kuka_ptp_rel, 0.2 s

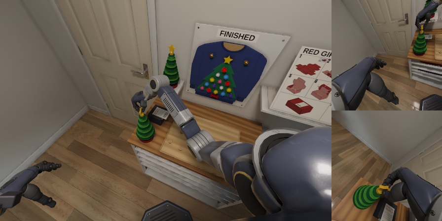R joints 7 41 -20 69 33 -77 -32, 602 -82 285, 0 0 -100, 70 72 0, 5, tips 14 37 124, 23 55 125, 6 58 125, -9 40 58, -21 41 53. L joints -63 -44 89 134 61 -81 14, 331 271 366, 0 -26 -97, -100 0 0, 96, tips 15 12 123, 21 -106 124, 4 -106 125, -13 -107 122, -28 -104 102. Torso joints 818. Base. Head -22 50. Camera 103 -28 855, 60 -24 -77, -37 -93 0

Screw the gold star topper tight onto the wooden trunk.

R: PTP_REL {A1 -4.01, A2 -3.99, A3 -0.04, A4 6.33, A5 -17.51, A6 1.93, A7 26.86}
R: GRIP(0.0)
R: SET_little({little_x -0.3, little_y 0.8, little_z -1.8})
L: PTP_REL {A1 -0.11, A2 0.00, A3 0.04, A4 -0.08, A5 -0.02, A6 0.01, A7 0.02}
